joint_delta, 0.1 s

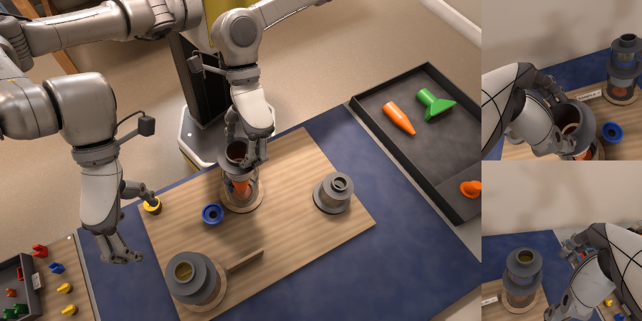R joints -40 112 56 85 -96 74 -113, 553 -591 1105, 24 16 -96, 54 -84 0, 81, tips 11 3 134, 25 100 135, 7 100 135, -11 43 72. L joints 115 7 -75 86 71 -73 109, 532 -350 1062, -5 -31 -95, -99 13 2, 51, tips 13 -17 134, 26 -84 136, 7 -85 135, -11 -47 60. Torso joints 589. Camera 787 -549 1626, -36 29 -88, 67 74 -3

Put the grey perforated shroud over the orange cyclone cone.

R500499500501499500501499t500501500i500500500r500500500 L474492479515472511521486t501483497i499509499m500509498r500500500
